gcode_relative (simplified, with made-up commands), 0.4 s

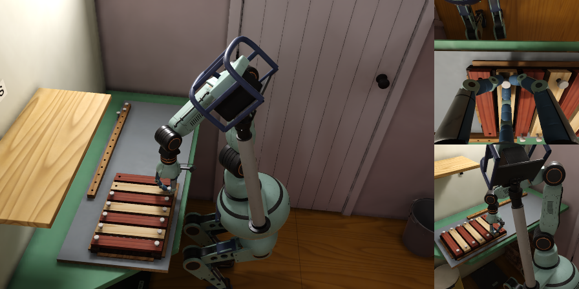R 252 143 71, 0 0 -100, 58 81 0, 13, tips 0 -15 146, 12 7 146, -13 7 146. Base. Camera 182 1256 1262, -7 -76 -65, -100 3 6

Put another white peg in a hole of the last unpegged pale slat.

G91 G1 X0.8 Y-1.2 Z14.3 A0.0 B0.0 C0.0 S37.4
M100 (thumb) 0.0 -13.0 0.2
M100 (index) 10.6 6.5 0.1
M100 (middle) -9.6 6.5 0.1
